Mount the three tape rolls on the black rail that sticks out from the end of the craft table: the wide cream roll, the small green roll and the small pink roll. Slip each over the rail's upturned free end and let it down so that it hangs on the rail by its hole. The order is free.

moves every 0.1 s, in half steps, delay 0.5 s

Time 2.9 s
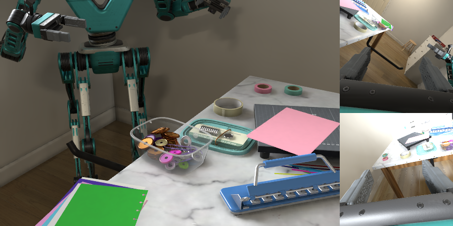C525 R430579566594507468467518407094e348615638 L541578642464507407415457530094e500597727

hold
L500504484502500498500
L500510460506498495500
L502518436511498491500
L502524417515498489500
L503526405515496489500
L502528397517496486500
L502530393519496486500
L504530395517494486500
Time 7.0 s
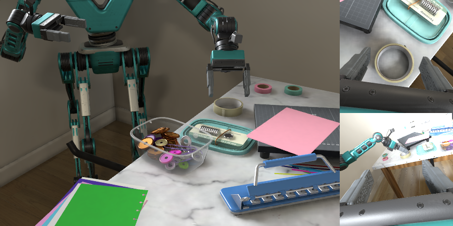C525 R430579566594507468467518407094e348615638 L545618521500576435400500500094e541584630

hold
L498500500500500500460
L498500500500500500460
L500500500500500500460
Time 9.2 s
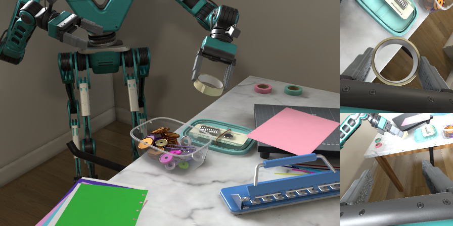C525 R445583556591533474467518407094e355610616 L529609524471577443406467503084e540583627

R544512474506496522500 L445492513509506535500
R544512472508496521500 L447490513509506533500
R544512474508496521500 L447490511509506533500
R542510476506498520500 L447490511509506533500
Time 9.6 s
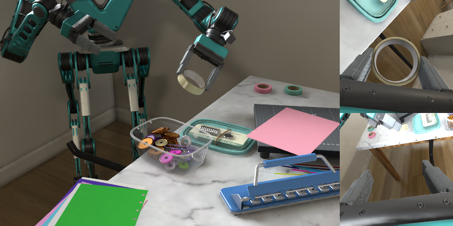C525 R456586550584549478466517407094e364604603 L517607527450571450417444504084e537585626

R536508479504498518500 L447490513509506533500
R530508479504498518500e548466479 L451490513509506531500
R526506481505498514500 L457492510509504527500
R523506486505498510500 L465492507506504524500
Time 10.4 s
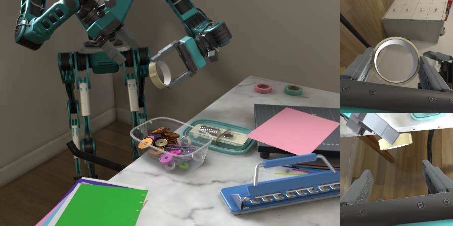C525 R473591539566574489466516407094e385587586 L493603532417542464455411499084e529591624

L500498500500500500500
L500500500
hold
R510510497
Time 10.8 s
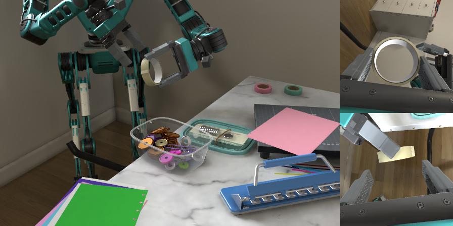C525 R477591537561578491466515407094e392582583 L488602534411533468466406497084e525594623

R524524496
R534532495
R535534493
R531532493
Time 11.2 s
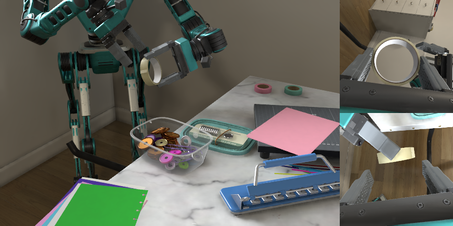C525 R477592537561578490466515407094e392582583 L488602534411533468466406497084e525594623

R530530495
R526526496
R522518496
R512510497
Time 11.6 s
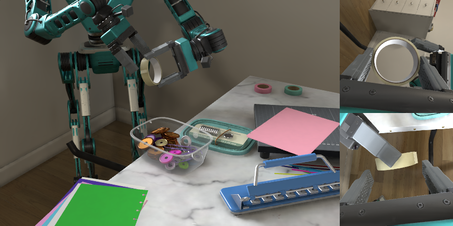C525 R482597536561578491466516407094e395582584 L488602533411533468466406497084e525594623

hold
hold
R500500500500500500460
R500500500500500500460
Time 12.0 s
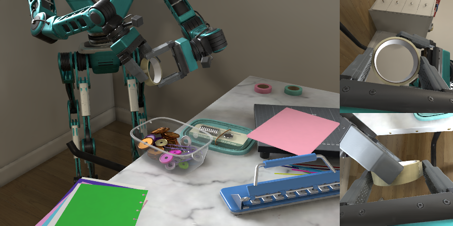C525 R488603535561578491466515407094e400581585 L488602533411533468466406497084e525594623

R500500500500500500460
R500500500500500500460
R500500500500500500490
R500500500500500500490
R500500500500500500490
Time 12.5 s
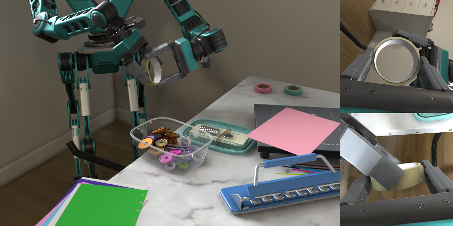C525 R489604535561578490466515407094e401581585 L488602533411533468466406497084e525594623

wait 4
L500500500500500500510
hold
hold
hold
R492502503 L508498503
R473510511 L529490509
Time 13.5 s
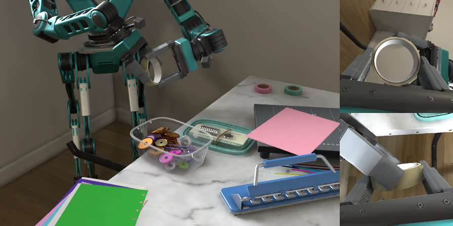C525 R489604535561578490466515407084e401581585 L488602533411533468466406497084e525594623

R451522517500502504500 L552484517500498498500
R435538518499502514500 L571486523499496490500e532494521
R423550517498502522500e453530508 L581496527498494480500
R415560516497502528500e451528511 L583506524499490472500
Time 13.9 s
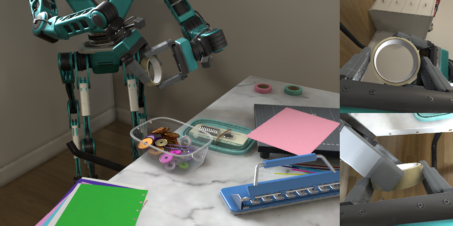C525 R489604535561578490466515407084e401581585 L488602534411533468466406497094e525594623

R411566514497502532500e451522509 L578514521499488468500
R409568515497502534500e453518508 L576516519497488466500
R409564515497502534500 L576516519497488464500
R409564515495502535500 L576516519499488464500
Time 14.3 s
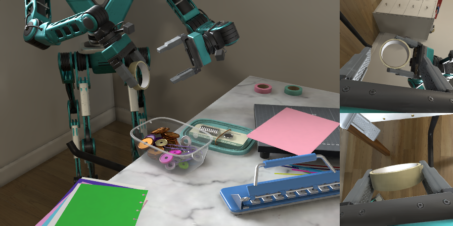C525 R478610538556582489464512408084e393587586 L501599538414537465461408496094e531593626

R409564515495504535500 L576516519499488466500
R409564515497504532500 L578514519497488466500
R409562515497502532500 L576514521497488464500
R409564515497502534500 L578514519499488464500
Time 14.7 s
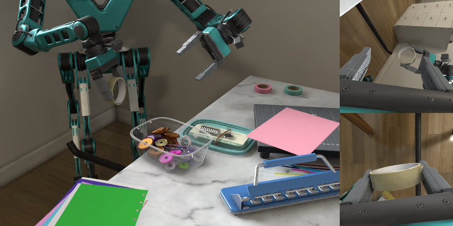C525 R458625541534593486461500408084e382592589 L518602542429556457440420493094e540590634

R409562515497504534500 L578512519499488466500
R411560514497504532500e465498507 L578512521497488466500e517490533
R421554511497502528500e468496505 L578512521497488464500
R436550508496502524500e480494502 L578512521499488464500
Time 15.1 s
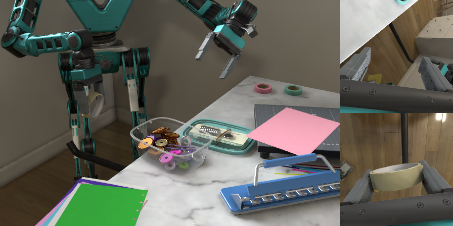C525 R438639545510598482460487409084e371595591 L535605546451572451422438488094e547587642

R458546504498502518500e494492497 L578510521499488466500
R484536498499500510500e508496495 L578508521497488466500
R500526496 L572510519497488468500
R504514498 L562508516498490474500
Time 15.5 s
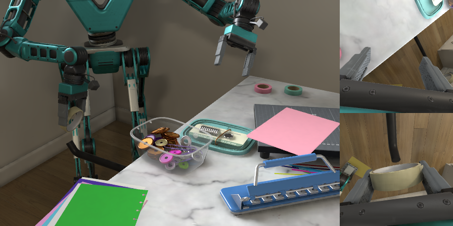C525 R416653548482596479463474411084e361596594 L555608551480581445409464481094e553584651

L549506513498492478500
L537504511499494484500
L523502506499496490500
L510500503
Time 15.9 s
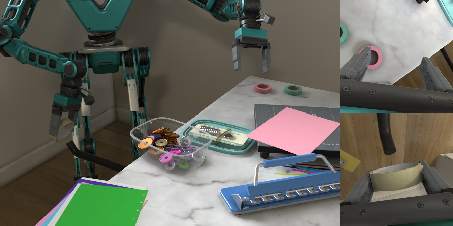C525 R411661548474594479465470411084e361595594 L570610555503582443405485473094e556581657

hold
L500500500
hold
R504504498 L500504500500500500480
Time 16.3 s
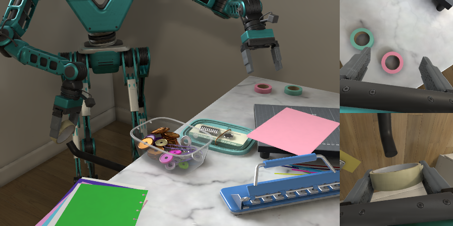C525 R411662548474594478465470411084e362595594 L579611558518580443405498468094e558580661

R509518491 L498514498
R517530484 L498524498
R523538484 L498532498
R527540483498500498500e541502492 L498532498
R529542483495500494500e535498493 L496534498
R527538483493500489500 L498532498
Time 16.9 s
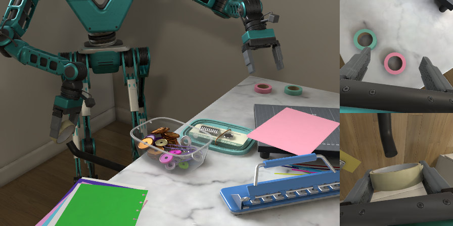C525 R411663548474594479465470411084e362595594 L580611558519580443405499468094e558579661

R521528488488500479500 L500528500
R517518490483500473500 L500522500
R515512489481500470500 L498518500
R519508488481500470500 L500514500
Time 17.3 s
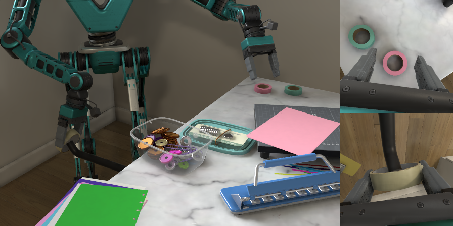C525 R416671544474594478465470411084e370597593 L580618558519580443405499468074e557582661

R521506488483500471500
R531502483486500475500
R542502476491500485500
R549506469
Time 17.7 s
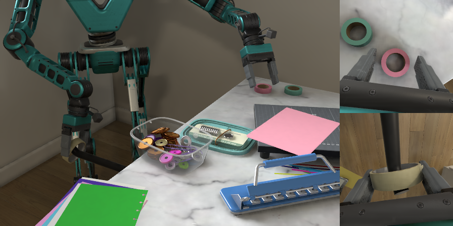C525 R421677541487595470461467414084e370598594 L579624558519580443405499468074e555584661

R549514469
R540522478
R529524485e551492491
R517518490e533490489
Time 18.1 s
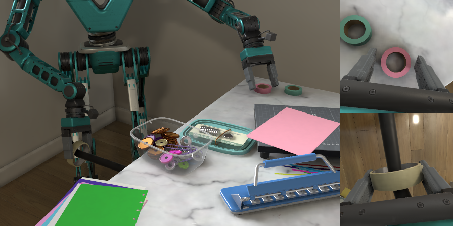C525 R426679538506591459453466418084e365600598 L579626558519580443405499468074e555584661

Re516494495
hold
R500500500
hold
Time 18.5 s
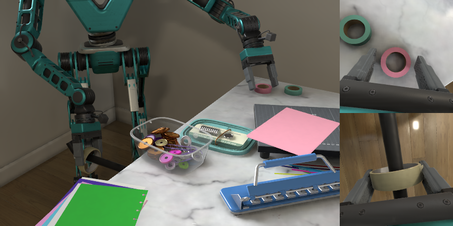C525 R436682532508590457453466419084e378601596 L579626558519580443405499468074e555584661

hold
R500500500500500500510 L498500500500500500460
L498500500500500500460
L500500500500500500460
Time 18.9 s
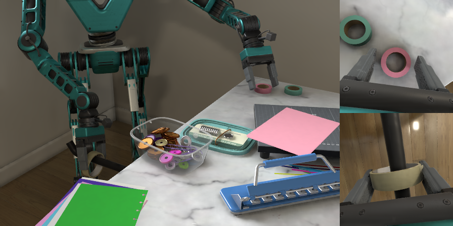C525 R438684531508590457453466419084e383599595 L579625558519580443405499468074e555584661

hold
L500500500500500500460
L500500500500500500460
L500500500500500500490
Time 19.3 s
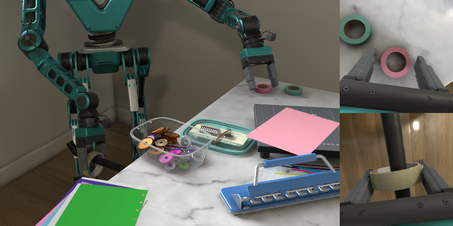C525 R438684531508590457453466419085e383599595 L579626558519580443405499468074e555584661

L500500500500500500490
R498494504 L500490500500500500490
R497478510 L500468500500500500490
R496460518 L492446499500500502500
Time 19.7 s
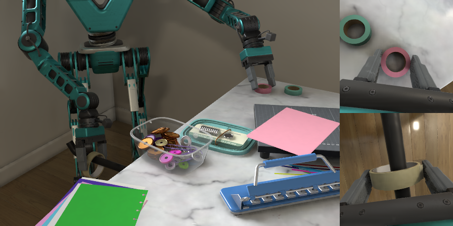C525 R438684531508590457453466419094e383599595 L579626558519580443405499468053e555584661

R494448523 L473434492501504510500
R496440526 L451438487502506520500
R501432528502498498500 L430462480503510528500
R508426523504498496500 L415482476503512534500
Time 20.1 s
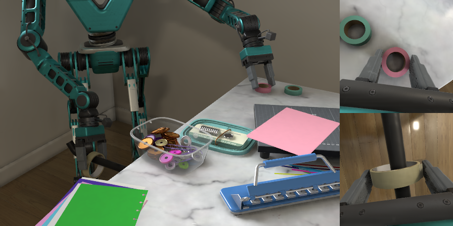C525 R438683532508590457453466419094e382599595 L579624558519580443405499468051e555584661

R523422512507496489500 L411492474503512536500
R538418502509492485500 L411494474501512534500
R546416498511490485500 L409494476501514534500e477522464
R550418497510490483500 L411494476503514536500e474522460
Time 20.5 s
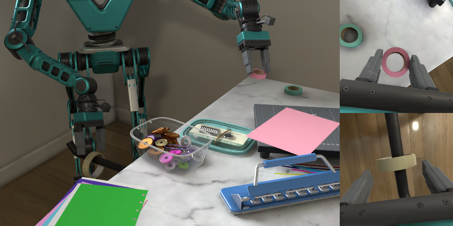C525 R437671537509590457453466419094e372597594 L571611556509582443405490471051e557581659

R550418497510492481500 L411494476503512536500e472520460
R548418496510492481500 L411490476501512534500
R550416495510490483500 L413490476501512534500
R548418497510490483500 L414492478503512536500
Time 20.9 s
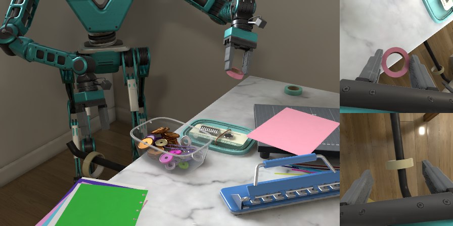C525 R443653539518591462454474415094e366593591 L552609550482582445408466479051e554583652

R548418496510490481500 L414492478503512536500
R548416496508490481500 L414488478501512534500
R548416496508492483500 L414488478501512534500
R546418498510492483500 L416488478501512534500
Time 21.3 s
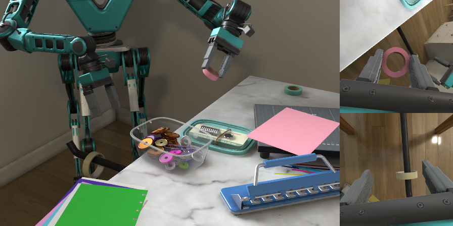C525 R454635539533590471457487411094e368587586 L532607545456574450419443487051e548588643

R544422498510492483500 L418490478503512534500
R540430498509492485500 L422490479503512532500e453512466
R534442497507492487500 L432490482501510528500e455512470
R526452498505494489500 L447492487500506522500e466508477
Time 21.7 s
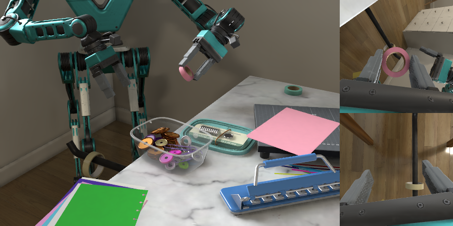C525 R464617538547586480463499407094e373581582 L513605540433560456436423492051e540591635

R520464498503496492500 L463494491501504516500
R512478499501498494500 L477496494501504510500
R506490499 L490498497
hold
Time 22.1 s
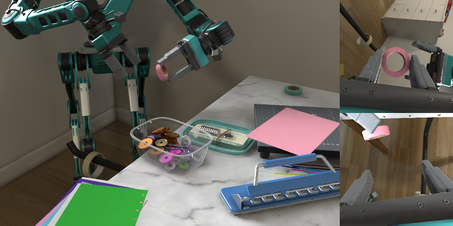C525 R474600537558581490469510405094e380575579 L495603535416542464457410496051e531593627

L500500500
R500500500
R506506499500500500480
R522522498
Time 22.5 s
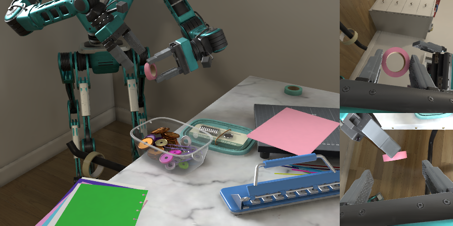C525 R477594537562578493473513405094e383572578 L488602534411533468466406497051e525594623

R534534495
R538538494500502500500
R536534495
R532530497
R522522496
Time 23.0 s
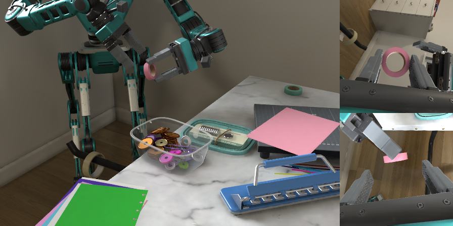C525 R478594537562578493473513405094e384572578 L488602534411533468466406497051e525594623

R510510499
R502502500
hold
hold
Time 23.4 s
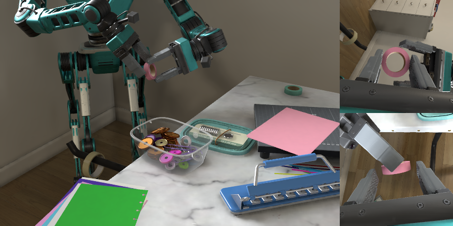C525 R487602536562578493472514405074e393574580 L488602533411533468466406497051e525594623

R500500500500500500460
R500500500500500500460
R500500500500500500460
R500500500500500500460
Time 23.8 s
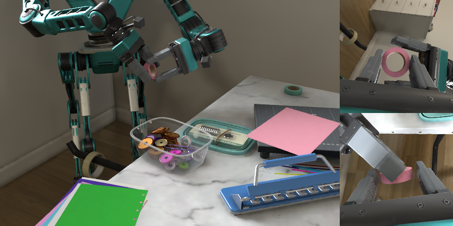C525 R489604535562578492472513405074e394574580 L488602534411533468466406497051e525594623

R500498500500500500490
R500498500500500500490
R500500500500500500490
R500500500500500500490
hold
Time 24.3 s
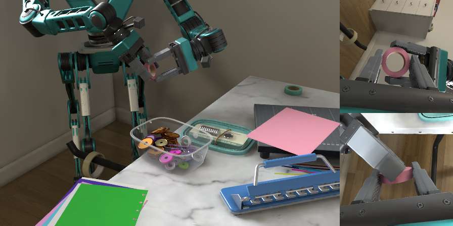C525 R489604535562578492472513405055e394574580 L488602534411533468466406497051e525594623

hold
hold
hold
L500500500500500500522
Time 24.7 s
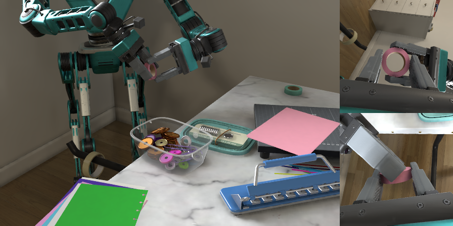C525 R489604535562578492472513405053e394574580 L488602533411533468466406497052e525594623

hold
hold
hold
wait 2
R492504503 L508498503
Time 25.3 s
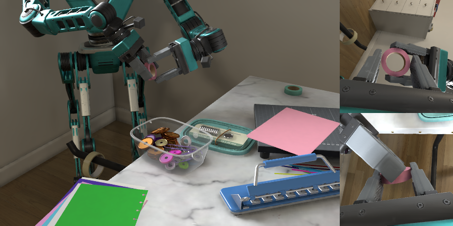C525 R489604535562578492472513405051e394574580 L488602534411533468466406497060e525594623

R471512509500500502500 L529490509
R451524515501500508500 L552484517500498498500
R439536516500498518500 L574484521499496492500
R433548514498498526500 L589494524496494482500
R431552511497500532500 L596504519496492474500
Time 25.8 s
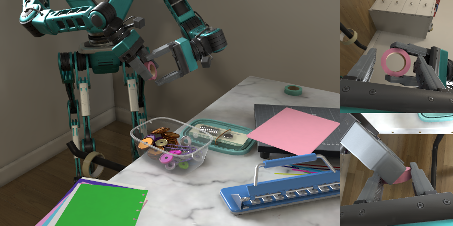C525 R489604535562578492472513405051e394574580 L488602533411533468466406497074e525594623

R430554509497500536500 L598514517495490468500e541482526
R430552509496498539500 L600516515495488464500e537484527
R430554509498498538500 L602518515495488464500
R433552510497500536500 L600516515495488464500
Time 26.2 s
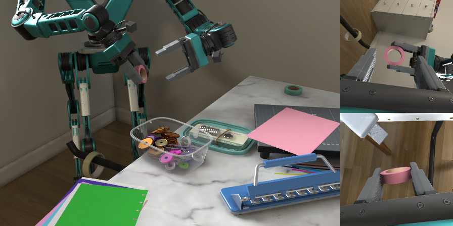C525 R479609538557582492471511405051e386577580 L498599537413535466464407496074e531592626

R430552509498500538500 L602516515495488464500
R429552511498500538500 L600514515495488464500
R431550511497500536500e496512504 L602514517495488464500
R431550511497498536500 L602514517495488464500
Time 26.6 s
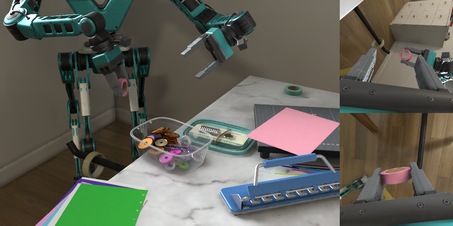C525 R464621540534594490470501405051e380577580 L520601541426552458444417496074e540589632

R430548509497498536500 L602514515495488466500
R430548509496500539500 L602512515493488465500
R430548509496500539500 L602510517493488465500e514492525
R433546510497500536500 L602510517495488464500
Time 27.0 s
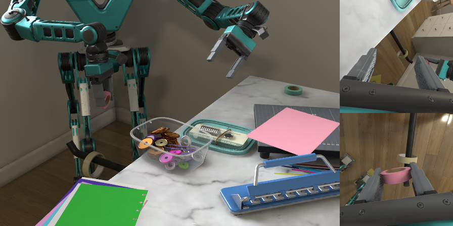C525 R449633542506599488472490405051e378577580 L542605544446568450424435493074e548584639

R433546510497500536500 L602512515495488464500
R435544510497498536500 L600510515495488466500
R440542508497498532500 L594508515495488468500
R450542505497500528500 L582506514495490470500
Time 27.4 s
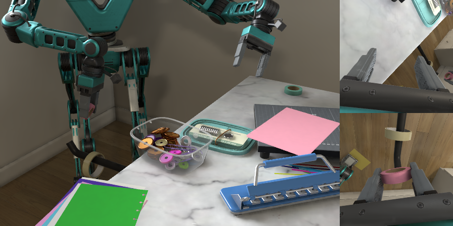C525 R433643544478597486477481405051e378579581 L565608547471577443410457488074e553581645

R468540503498500520500 L565506512496492476500
R488534497499500512500 L549506509497494484500
R502526496 L531502505499496490500
R504514498 L514500503499498494500
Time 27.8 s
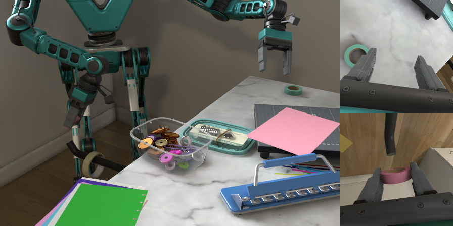C525 R418654547452586483484473405051e380582582 L587610551496578438404481482074e555578649

hold
R500500500
hold
R504504498 L498504500
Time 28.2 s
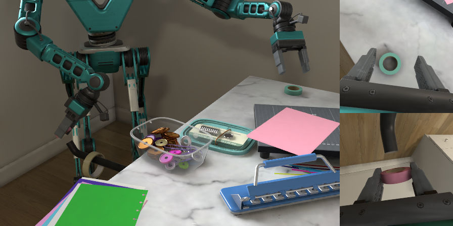C525 R411662547439577482488469405051e385586585 L602611553514575436403498476074e556577651

R511518493500500502500 L498514498
R517530490 L496524498
R519532488 L496532498
R521530488498498498500 L496532498
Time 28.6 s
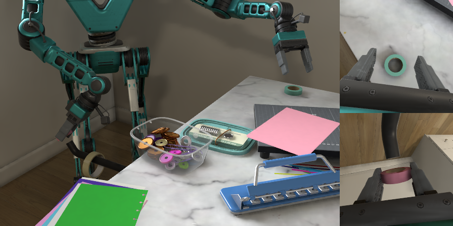C525 R411664547439577482489469406051e386587586 L604611554516575436403500475074e557577652

R521532488498498496500 L496534498
R519528488493500491500 L498534500
R517522490488500481500 L498528500
R511516493485500473500 L500522500
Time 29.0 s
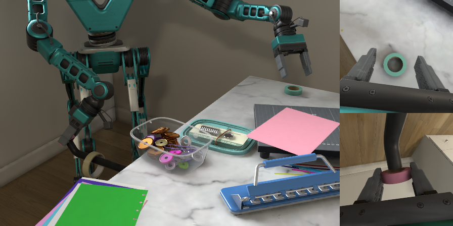C525 R414669545438577483489470405051e392589588 L604615554516575436403500475074e556578652

R509512493483500471500 L500518500
R509508493483500471500 L500514500
R510506495483500469500
R508506495483500469500
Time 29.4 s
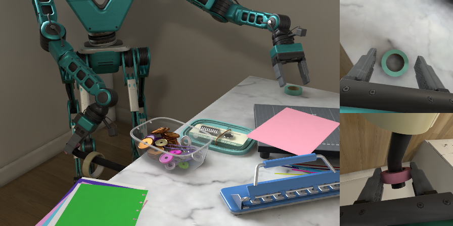C525 R418675543442579479487466407051e402591592 L603622553516575436403500475074e555581651

R510506495483500471500
R510504495483500471500
R509504493481500472500
R509504493481500472500
